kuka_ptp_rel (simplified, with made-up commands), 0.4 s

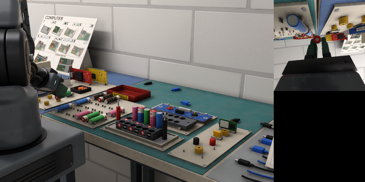R joints -48 43 118 59 -41 156, 468 293 863, 79 4 -61, -8 100 -4, 16. Torso joints 515. Base. Camera -319 -603 1213, 78 56 -29, 58 -81 -1

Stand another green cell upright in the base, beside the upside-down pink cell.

PTP_REL {A1 7.09, A2 -2.87, A3 -4.08, A4 20.67, A5 -6.56, A6 -36.75}
GRIP(0.0)
